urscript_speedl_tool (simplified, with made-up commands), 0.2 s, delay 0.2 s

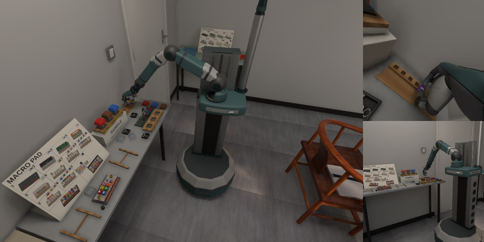R -423 889 1237, -5 100 1, -96 -5 29, 5, tips 18 32 107, 18 60 108, 6 45 63. Base. Camera 1691, 0 65 76, 100 -1 0

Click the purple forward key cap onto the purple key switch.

speedl(in_tool([0.007, -0.205, -0.038, -0.01, 0.01, -0.05]), a=5)
rq_move(255)
set_thumb([0.000, 0.000, 0.000])
set_index([0.000, 0.000, 0.000])
set_middle([0.000, 0.000, 0.000])
set_base([0.000, 0.000, 0.00])
